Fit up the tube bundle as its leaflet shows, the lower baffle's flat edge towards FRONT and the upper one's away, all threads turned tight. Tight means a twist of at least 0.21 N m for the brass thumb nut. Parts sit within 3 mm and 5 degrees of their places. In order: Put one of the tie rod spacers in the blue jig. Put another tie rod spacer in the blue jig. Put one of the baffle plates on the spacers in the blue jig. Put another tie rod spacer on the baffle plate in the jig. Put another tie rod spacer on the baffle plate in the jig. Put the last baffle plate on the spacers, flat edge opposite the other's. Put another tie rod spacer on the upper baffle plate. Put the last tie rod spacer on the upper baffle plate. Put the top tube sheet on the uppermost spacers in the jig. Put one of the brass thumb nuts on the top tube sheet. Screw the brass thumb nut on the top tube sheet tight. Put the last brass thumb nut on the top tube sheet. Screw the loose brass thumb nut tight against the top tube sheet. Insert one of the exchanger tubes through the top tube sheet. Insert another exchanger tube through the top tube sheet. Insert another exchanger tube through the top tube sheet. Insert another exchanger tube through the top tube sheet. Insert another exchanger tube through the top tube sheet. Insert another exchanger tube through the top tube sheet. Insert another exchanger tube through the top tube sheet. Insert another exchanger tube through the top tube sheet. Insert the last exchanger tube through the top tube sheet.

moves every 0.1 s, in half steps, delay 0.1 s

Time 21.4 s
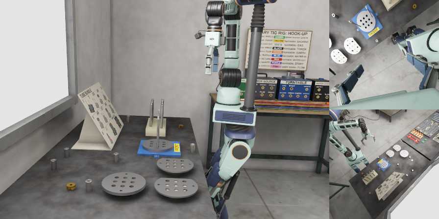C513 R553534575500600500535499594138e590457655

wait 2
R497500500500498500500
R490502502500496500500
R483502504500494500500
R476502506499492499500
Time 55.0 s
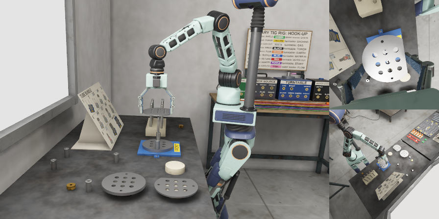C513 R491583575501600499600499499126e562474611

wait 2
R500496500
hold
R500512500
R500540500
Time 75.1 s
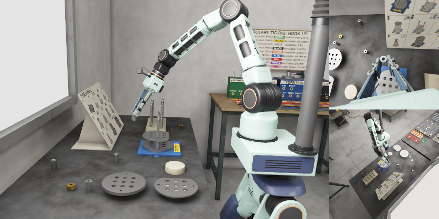C513 R473578573452586483466500594021e569469545

R575456556500484500500
R575454556500484500500
R573456556500484500500
R560466551500486500500
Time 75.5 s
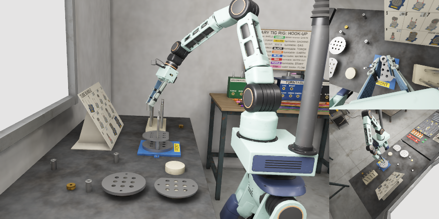C513 R489568584454586478456499590021e578467544

R547478543498488500500
R529498527
R516514514500498498500
R505518506
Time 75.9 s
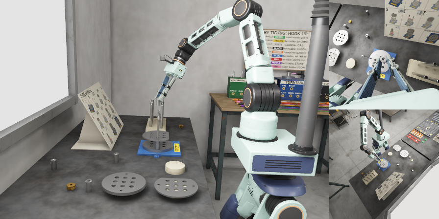C513 R497567591456586475451500587021e580469548

R500512502
R500506500
R500504500
hold
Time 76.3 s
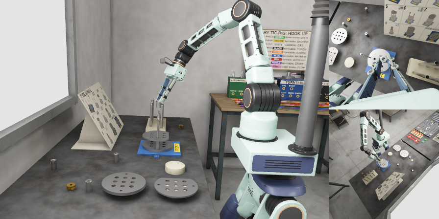C513 R497569591456586475451500587021e580469548

hold
hold
R502502504
R505508506
R505512507500500502500
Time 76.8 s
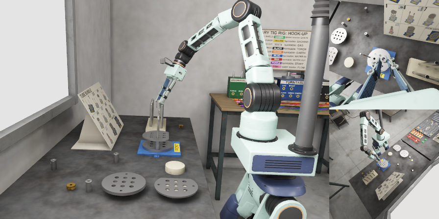C513 R497570592456587475451500587021e580470549

R505514506
R502514504
R502520502
R500534500
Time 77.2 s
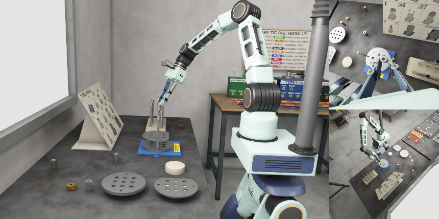C513 R498574593456586475451500587021e580471551

R500550500
R500566500
R500576500
R500576500
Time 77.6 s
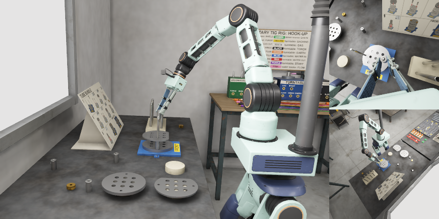C513 R498588592456586475451500587021e578476558

R500566502
R502548502
R500532502
R500518500
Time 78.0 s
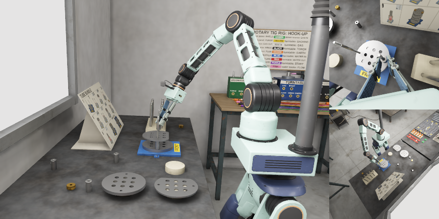C513 R498599592456586475451500587021e577481564

R500510502
hold
hold
hold
R500500500500500500523
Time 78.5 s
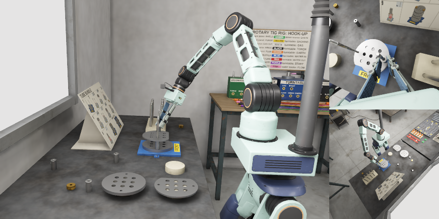C513 R498600592456586475451500587021e577481564

hold
R500498500
hold
hold
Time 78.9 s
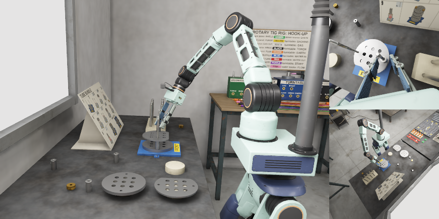C513 R498600593456586475451500587044e577481564

hold
R500488500
R500468500
R489458491502500498500
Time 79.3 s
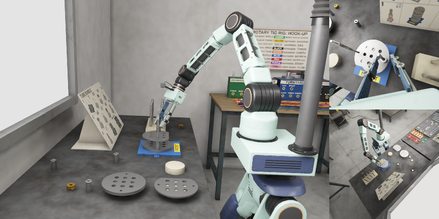C513 R498597593456586475451500587044e577480562

R467466478503500494500
R443484462507500487500
R428506450508500485500
R423516438510500483500
